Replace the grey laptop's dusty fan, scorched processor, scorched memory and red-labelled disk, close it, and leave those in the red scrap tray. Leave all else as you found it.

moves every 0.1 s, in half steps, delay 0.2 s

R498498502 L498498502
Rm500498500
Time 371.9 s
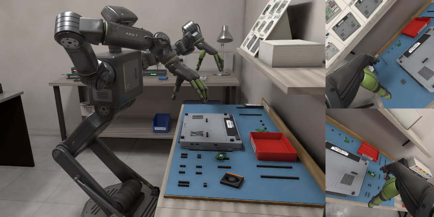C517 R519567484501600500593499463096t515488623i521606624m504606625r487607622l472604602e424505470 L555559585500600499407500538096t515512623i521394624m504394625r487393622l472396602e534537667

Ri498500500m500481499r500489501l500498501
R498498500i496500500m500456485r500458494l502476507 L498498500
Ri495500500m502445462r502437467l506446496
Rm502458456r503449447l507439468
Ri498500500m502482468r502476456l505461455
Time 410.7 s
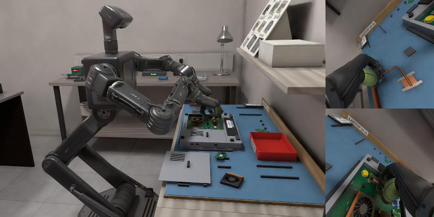C517 R555613543519598497597481483003t517534606i518560608m506543575r490540566l478539560e492586480 L554617611500600503402499518001t515460624i524445625m506444625r490457556l478459551e503565687

Lt500495498i499503499m500502499
Lt500501500i500499500m500499500
Lt500503500i500496500m499497500
Lt500504500i500494500m500495500
L498498500t500506500i500493500m500494500r500502504l500500503
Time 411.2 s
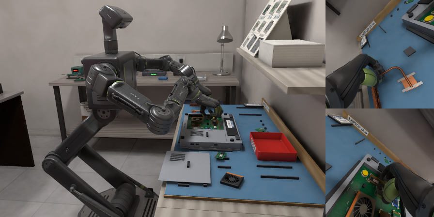C517 R555613543519598497597481483003t517534606i518560608m506543575r490540566l478539560e492586480 L554617611500600503402499518004t515462624i524444625m506443625r490457556l478459551e503565687

Lt500507500i500493500m500496500l500501503
Lt500507500i500494500r500502507l501502506
Lt500503500i500495501r500500504l500501503
Li500499501r500501506l500501505
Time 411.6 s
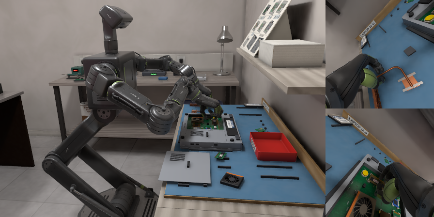C517 R555612543519598497597481483003t517534606i518560608m506543575r490540566l478539560e492586480 L554617611499600503402499518016t515468624i524437625m506437625r490459559l478459553e503565687

Lt500492499i499501500m500503499r500501503
Lt501485496i499505498m500507497r500500499l501500500
Lt502479493i499508497m500510496r500500497l501499497
Li499507498
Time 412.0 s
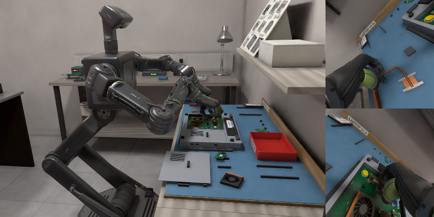C517 R555612543519598497597481483003t517534606i518560608m506543575r490540566l478539560e492586480 L554616611500600503402499518014t515467623i523436625m506439625r490460565l478461559e503565687

Lt501494498i500503500m500505498r500500497l501500498
Lt499498500i500502500m500503499l500500498
L496496496t499500500i500500501m500501500r500500497l500500498
Lt499500500r500500497l500500498
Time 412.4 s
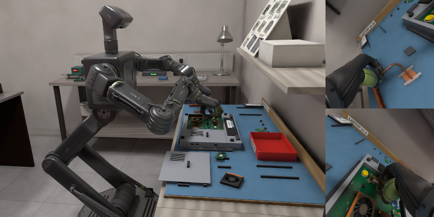C517 R555612543519598497597481483003t517534606i518560608m506543575r490540566l478539560e492586480 L554617611500600503402499518002t516459622i523440624m507443623r490460561l479460555e503565687

Lt499501501m500500501l500499498
Lt499502501r499499499
Lt499502501i501499500r499498500l500500501
Lt500501500r500499501l500500501
L498496498t501499499i499500500r501501500
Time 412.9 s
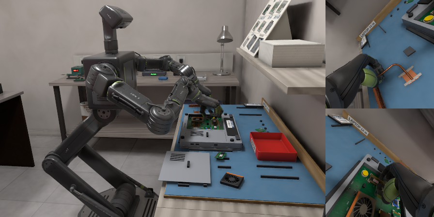C517 R555613543519598497597481483003t517534606i518560608m506543575r490540566l478539560e492586480 L554616611500600503402499518006t515462623i523440625m507442625r490459558l479459553e503565687

L498494498t501501499i499498500m500498499
Lt500502500i499499500m500497500
Li500499500m500497500
Lt500504501i501499500m500496500r499500503l501501502
Lt499505501m500497500r499500504l500501504
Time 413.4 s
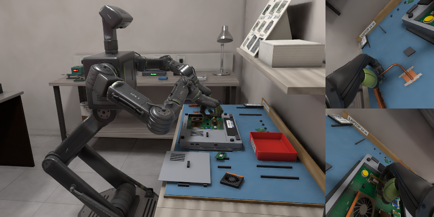C517 R555612543519598497597481483003t517534606i518560608m506543575r490540566l478539560e492586480 L554616611500600503402499518008t516463622i522438625m507441624r491460558l478459553e503565687

Lt499505502i501498501m500498501r500501504l500501504
Lt500504501m500499501r500500502l500501504
R498502498 L498486500t500504501i500498501m500498501r500500502
R498512498 L498466500t500503500r500500502
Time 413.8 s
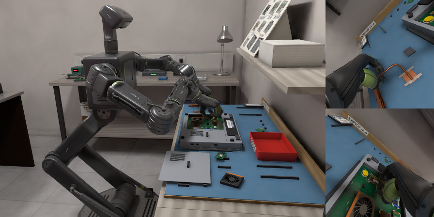C517 R555613543519598497597481483003t517534606i518560608m506543575r490540566l478539560e492586480 L554616611500600503402499518016t515468624i523437625m507437624r490460562l478460557e503565687

R498518498 L500450496i500499500r500500502e504476502
R498520498 L499442492500504500500r500500502
R500514498 L503450480500514502500t500494500i500507500m500505500r500499502
R502508498 L509472459500528502500t500495500i500507500
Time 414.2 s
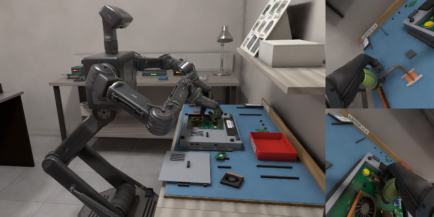C517 R555615543519598496597481483003t517534606i518560608m506543575r490540566l478539560e491587480 L554610611500600503402499518021t515471624i523435626m507435625r490461564l478461559e503562687

R504506498 L515490439498544502500t500495500m500506500
R506504498i499502502 L520498422498558502500t500497499i500503499m500502499
R506504498 L524502412498564502500t501491497i499505498m499504498r500500498l500500499
Ri499503503 L523502410496566500500t500499500i500500499m500501500r499500500l501500500
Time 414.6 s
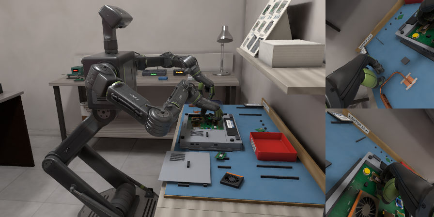C517 R556616543519598497597480483003t517533606i519559606m506543575r490540566l478539560e490588480 L556603603499600503408498538011t515467624i524441626m507440625r490460566l479461559e507560683

L523502410496568500500i500498500m500500501
Ri499504503 L525502410498568500500r500500501l500500501e545504430
Rt501501500 L525502410498566500500e546502418
L523500410498566500500
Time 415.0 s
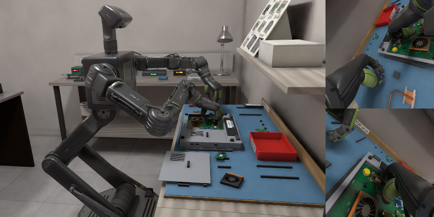C517 R556616543519598497597481483004t517533607i518559607m506543575r490540566l478539560e490588480 L561604583499600501438498578006t515463624i523443625m506442625r490460566l479461559e516562671

Rt501501499i499504503 L522502412498566500500
Ri499505503 L524502414496566500500
Rt501502499 L520502424496558500500
L514500445498544498500
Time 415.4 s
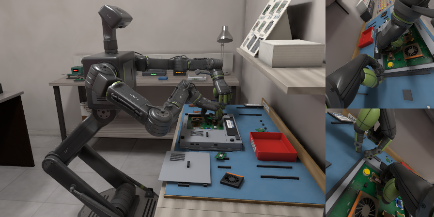C517 R556616543519598497597481483004t517532607i518559607m506543575r490540566l478539560e490588480 L567604561499600500489500599008t515465624i523442625m506442625r490460566l478461560e528564644

Ri498505504 L508498467500526498500
L503498490500510498500
Ri498505504 L502500500
Rt501503499
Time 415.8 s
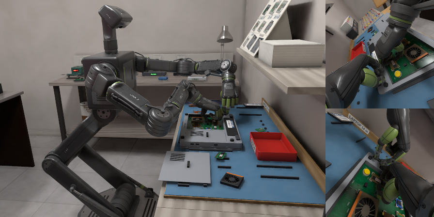C517 R556616543519598497597480483005t517532607i518560607m506543575r490540566l478539560e491588480 L569604550499600499518501598008t515465624i523442625m506442625r490460566l478461560e529564630

Ri498506504
hold
Rt501504499
L500500504
Rt501504498
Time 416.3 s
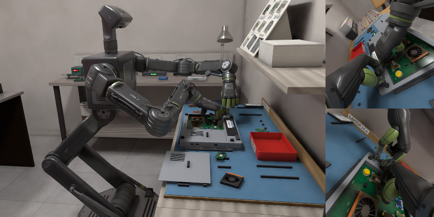C517 R556616543519598497597480483005t517532607i518560607m506543575r490540566l478539560e490588480 L569604550499600499517501598008t515465624i523442625m506442625r490460566l478461560e529564630

Ri498506504
Ri498507505
Rt501505498
R504506498498500500500
R502504498498500494500
R502500498497502486500
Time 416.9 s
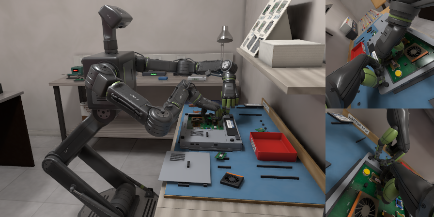C517 R556616543520598497597480484005t517532607i518560607m506543575r490540566l478539560e490588480 L570605550499600499517501598008t515465624i523442625m506442625r490460566l478461560e529564630

R502498498497502482500t501506498i499504503
R500496498497502482500i499502501
R498494498497500482500i500497498
R498494500497500480500t501507496i501495496
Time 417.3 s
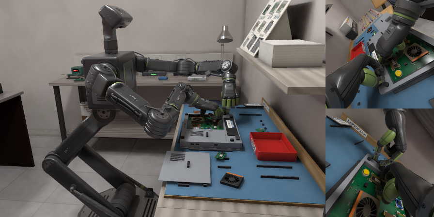C517 R556615543531595494594469484009t518531608i517566612m506543575r490540566l478539560e489589479 L570605550499600499517501598008t515465624i523442625m506442625r490460566l478461560e529564630

R496494500497500480500t501508495
R494496500497500480500t501510493e494504494
R496496500499500484500t500505496
Rt499497501
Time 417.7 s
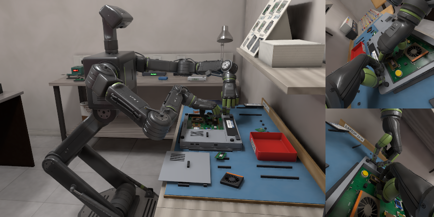C517 R556614543542590492589457485000t518537605i518561608m506543575r490540566l478539560e488591478 L570605550499600499517501598008t515465624i523442625m506442625r490460566l478461560e529564631

L498498502
R498498500t499495503
hold
R498496500
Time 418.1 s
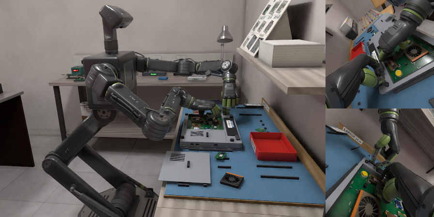C517 R556614542545589492588454485003t517535606i518561608m506543575r490540566l478539560e487591478 L570605551499600499517501598008t515465624i523442625m506442625r490460566l478461560e529564631

R494490500500498502500t500499500
R490482503498496506500
R488476503499488516500
R486474503500480526500
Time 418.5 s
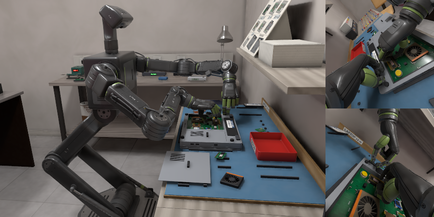C517 R556613542544590492588456486004t517533606i518561608m506543575r490540566l478539560e487590478 L570605551499600499517501598008t515465624i523442625m506442625r490460566l478461560e529564631

R486472503500476532500
R486472505501474534500
R488476505502478528500
R492482503503486518500
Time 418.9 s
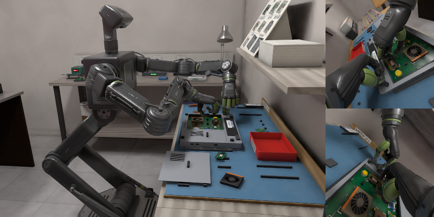C517 R552607544523597498597477502004t517533606i518561608m506543575r490540566l478539560e489582474 L570605551499600499517501598008t515465624i523442625m506442625r490460566l478461560e529564631

R494490500501492510500
R496494500
R498498500500500500500
hold
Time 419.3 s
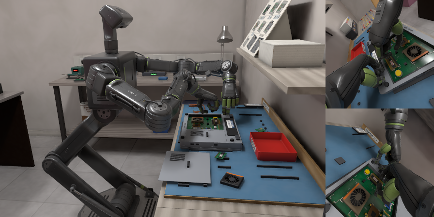C517 R551605544514599501599486509004t517533606i518561608m506543575r490540566l478539560e490580473 L570605551499600499517501598008t515465624i523442625m506442625r490460566l478461560e529564631

hold
hold
hold
R498500502
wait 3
Rt501499502i500501502
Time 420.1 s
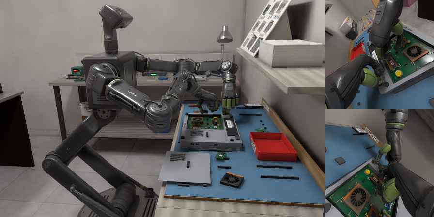C517 R551605544514599501599486509004t517533606i518561608m506543575r490540566l478539560e490580473 L570605551499600499517501598008t515465624i523442625m506442625r490460566l478461560e529564631

Rt501493508i498509511
Rt500476517i497526517
Rt499463516i497536513
Rt499467509i500531504
Rt498478500i501519498
Rt498489497i501508498
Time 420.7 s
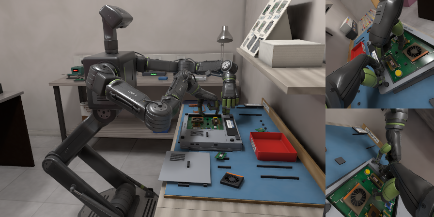C517 R551605544514599501599486509039t518511623i515587626m506543575r490540566l478539560e490580473 L570605551499600499517501598008t515465624i523442625m506442625r490460566l478461560e529564631

Rt498495498
Ri500503499
Rt500508502i500495501 Li501500501
R494496502498490500500t500518502i500484501
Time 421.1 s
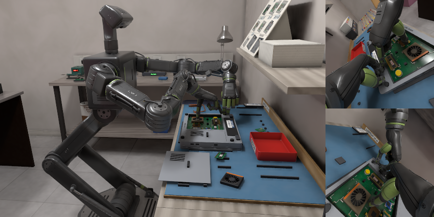C517 R551605544514599501599486509070t516489623i515603624m506543575r490540566l478539560e490580473 L570605551499600499517501598008t515465624i523442625m506442625r490460566l478461560e529564631

R488496505496476502500
R482496507494458504500t500511500i500488500e488482477
R479496512494446504500t500503500i500496500m500500499r500500499e486478473
R475496512494440506500t501520499i501480499m500500497r500500498l501500498
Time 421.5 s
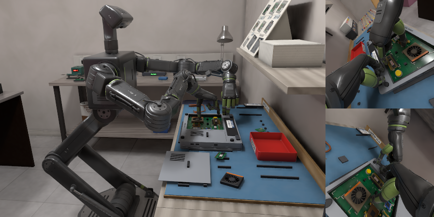C517 R549605545512599501597488522046t515505625i515589625m506543575r490540566l478539560e488578471 L570605551499600499517501598008t515465624i524442626m506442625r490460566l478461560e529564631

R473496512494438506500t500508500i500492500m500500499r500500499l501500500
R475494512494436506500t500499500i500503500m500500501r500500501
R475496512496436506500t499491500i499511500r500500501l500500501
R475496512496436506500
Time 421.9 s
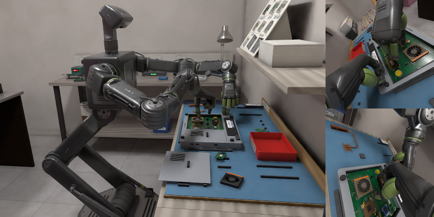C517 R545605547508600501581493558026t516518625i516574625m506543573r490540565l479539559e486575467 L570605550499600499517501598008t515465624i524442626m506442625r490460566l478461560e529564631

R475496512496438506500
R477496512498442506500
R481498509498448506500
R484508507498464504500
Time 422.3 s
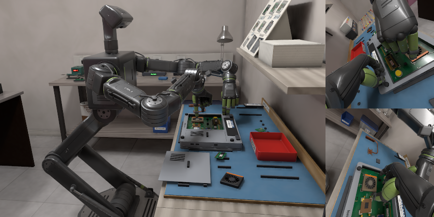C517 R539604550503600500541499591041t515509625i515585625m506543574r490540566l479539560e488573468 L570605550499600499517501598008t515465624i524442626m506442625r490460566l478461560e529564631

R490518505500480502500
R494516502500490502500
hold
hold
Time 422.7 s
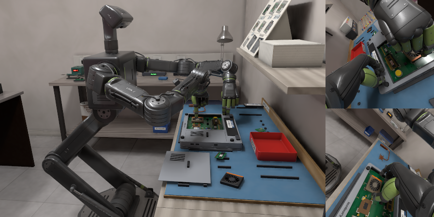C517 R536606551500600500519500598041t515509625i515585625m506543574r490540566l479539560e489574470 L570605551499600499517501598008t515465624i524442626m506442625r490460566l478461560e529564631

hold
R500510500 L500506502
R500524500500500498500 L502512502500500498500
R500528500 L502514500
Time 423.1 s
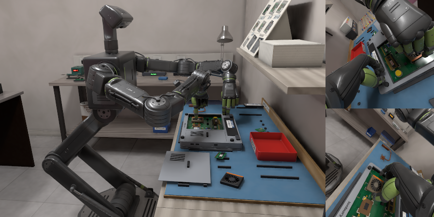C517 R536607551500600500517500599041t515509625i515585625m506543574r490540566l479539560e489575470 L570605551499600499517501598008t515465624i524442626m506442625r490460566l478461560e529564631

R500524500500502498500 L502512502500500498500
R500514500 L500506502
L500502502
Li499500499
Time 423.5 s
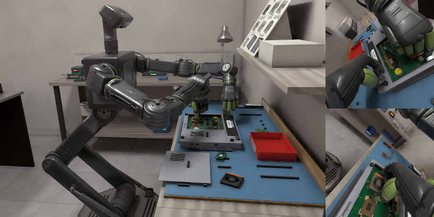C517 R537613551501600500518500598041t515509625i515585625m506543574r490540566l479539560e488578470 L571608551500600499517501598008t515465624i524442626m506442625r490460566l478461560e529566631

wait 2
R498500502
Rt501505499i500495500
hold
R498498500t500506500i500495500
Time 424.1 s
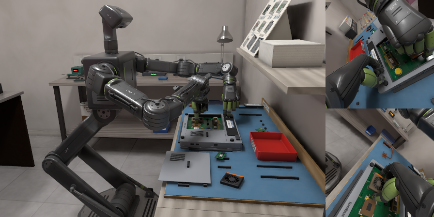C517 R537613551501600500518500598040t515509624i515585625m506543574r490540566l479539560e488578470 L571608551500600499517501598008t515465624i523442625m506442625r490460566l478461560e529566630

Rt500500501i500495500
Rt500509500i501490500
Rt502530494i503469494m500500497r500500498l500500498
Rt505549483i507452483r500500497 Lt499500501
Rt506554477i508448477m500500497l501500497
Rt506554476i509446476m500500497r500500497
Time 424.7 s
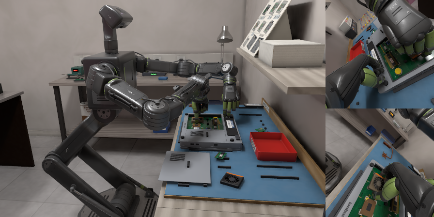C517 R537613551501600500518500598033t515514624i514581625m506544572r490540564l479539558e488578470 L571608551500600499517501598008t515465624i523442625m506442625r490460566l478461560e529566630

Rm500500497r500500497l501501497 Lm499500499
Rt506551478i509444476m500500497
Ri509442475m500500497r500500497l500500498
Rt506549478m500500497l500500498 Lt499500499
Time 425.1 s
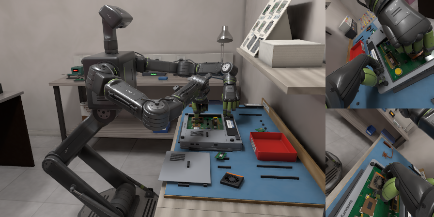C517 R536613550501600500518500598031t515519624i514584624m506544569r490540561l479540555e488578470 L571608550500600499517500598008t515465625i523442625m506442625r490460566l478461560e529566630

Rm500500497r500501497l500500498
R501492508 L498506502m501500500
R499488508m500501498r500501498l500501498 L498510502
R498484506 L498516502m501500501
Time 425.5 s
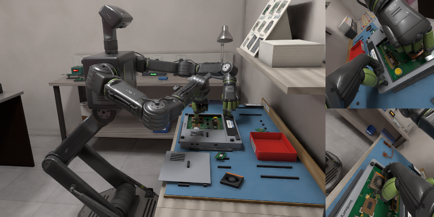C517 R537613550501600499518501598031t515518624i515584624m506544565r490541558l479540553e488577470 L571608550500600499517500598008t515465624i523442625m506442625r490460566l478461560e529566630

R500478506 L498520502m500500501
R501474508m500501499r499501499l500501499 Lt499500500
R498478506 L498520502i500499500m500501500
R500492500t505545479i509439475r499501499 Lt501493498i500502499m500504498r500500498l501500499
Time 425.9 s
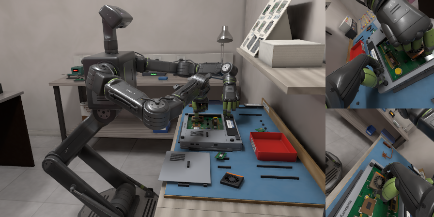C517 R537611551501600500518500598030t515520624i514586624m506545564r490541557l478541551e488577470 L571608551501600499517501599008t515465624i523442625m507442625r490460566l478461560e529566630

Lt501487496i499505498m499507497r500500497l501500497
Lt502481493i499508497m499509496
Lr500500497l501500497
Lt501490496m500504498r500500497l501500497
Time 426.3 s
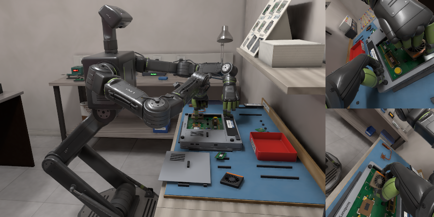C517 R537609551501600500518500598030t516522623i514588623m506545563r490542556l478542551e489576470 L571609550501600499517501598000t515456621i522447623m506447623r490460564l479461557e529566630

Lt501493498i500502500m500502499r500500497
Rt503537485i507445484m500500499r500501500 L498504504t501495498i500501500m500501499r500500499
Rt502530490i506451489 L498486504t500502501i500497502m500497501r500500502l500500501
R498488502t501525493i505456493 L495470512500498500500t500510503i501493502m500493502l500500503
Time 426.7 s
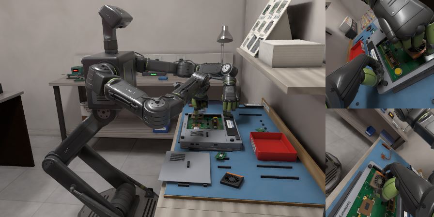C517 R537609551501600500518500598030t516522623i514588623m506545563r490542556l478542551e489576470 L571609550501600499517501598000t515455621i523447623m506447623r490460561l480461555e529567630

R498472502t501522494i504460494 L492462529500496498500t500513503i501493502m500493502e501480536
R500468498500502500500t501523494i504464494 L488472555500494498500r500500502
R507476489500508500500i503470495 L484486579500492500500r500500502l500500502
R526486474500520500500t502527494i503473495 L483496596500490502500
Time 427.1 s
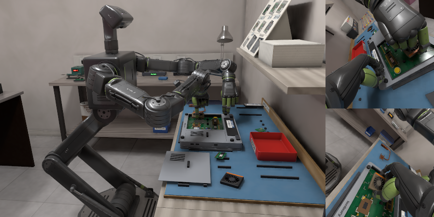C517 R537605551501600500519500598034t514514624i515581625m506545562r490543556l478542551e489574470 L570603557501600499515500599012t515466624i524439625m506440625r491460563l479461557e529564638

R547496454500536500500t502526494e489486483 L482498602500488500500r500500502l500500502
R560500437500546500500t502525495i502474495 L482498604500488500500
R567500429500552500500t502524495 L480498602500490502500
R571500427500556500500 L480498602500490502500e454498584
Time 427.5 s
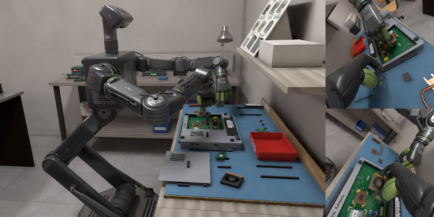C517 R545604543501600500537500593034t514515624i515581625m506545562r490543556l478542551e488572468 L567603576502600499507501600014t516468624i524439626m506439625r491460566l479461559e525565654

R571500427498556500500 L480498604500488500500e452490580
R571500427498556498500i502475496 L482498604500488500500
R571500429500556498500 L482498602500490500500
R571500427500556498500t503523496 L480496602500490502500
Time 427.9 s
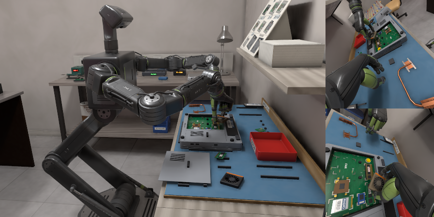C517 R562604525500600500576500565034t514514624i515581625m506545562r490543556l478542551e485570464 L563603602501600499497501600014t516468624i524439626m506439625r491460566l479461560e511564678

R571498427498554498500 L480498602500488502500
R573498426498554500500 L482498602500488500500
R573500426500556500500e528484526 L481498600502490500500
R571500429500556498500e532482532 L482498586502492502500
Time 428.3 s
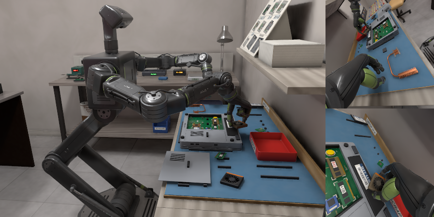C517 R576605510500600500594500534034t515514624i515581626m506545562r490543556l478542551e487569466 L559603622501600499490501599014t516468624i524439626m506439625r491460566l479461560e501563688

R569498429498554498500 L487496561500494500500
R560498437498546498500 L493496537500496500500
R545500455498534498500 L495498514
R526500474498522498500
